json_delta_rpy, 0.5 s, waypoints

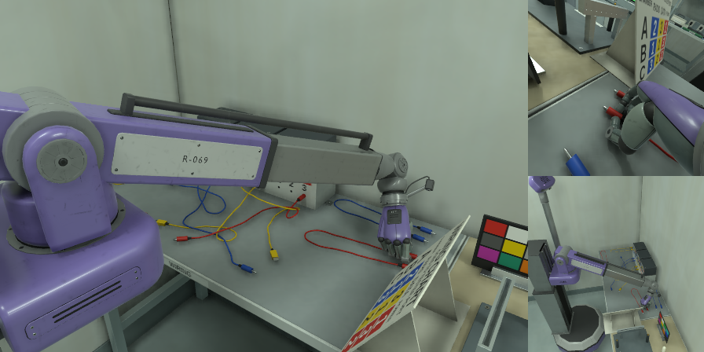R 719 -234 754, 16 -25 -96, -91 -42 -5, 0, tips 18 37 103, 19 59 103, 6 33 78, -8 29 70, -16 31 61. Base. Camera -117 -579 1423, 63 63 -46, 70 -71 -2

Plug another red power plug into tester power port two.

{"arm": {"position": {"x": -0.2, "y": -0.1, "z": 17.1}, "rotation": {"roll": 0.1, "pitch": 0.1, "yaw": 0.0}, "grip": 0.01, "thumb": {"thumb_x": -0.4, "thumb_y": 2.0, "thumb_z": -0.9}, "index": {"index_x": 0.9, "index_y": -4.9, "index_z": -0.8}, "middle": {"middle_x": 0.0, "middle_y": -1.3, "middle_z": -5.3}, "ring": {"ring_x": 0.1, "ring_y": -0.7, "ring_z": -6.3}, "little": {"little_x": -0.3, "little_y": 0.7, "little_z": -3.8}}, "base": {"forward": 0.0, "left": -0.1, "turn_left": 0.0}}
